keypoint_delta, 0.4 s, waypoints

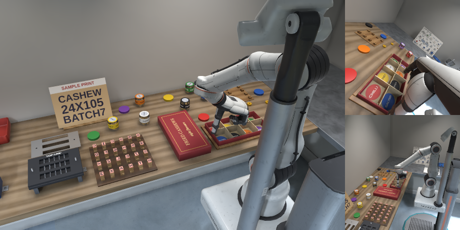R 262 832 1011, 6 100 3, 92 -6 37, 97, tips 22 -14 176, 23 147 177, 8 62 109, -14 57 94, -30 56 84. Camera 914, 0 61 79, 100 -1 0

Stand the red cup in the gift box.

R502498502504500503496500497t500506501i499494502m501499497r500500500l500500500
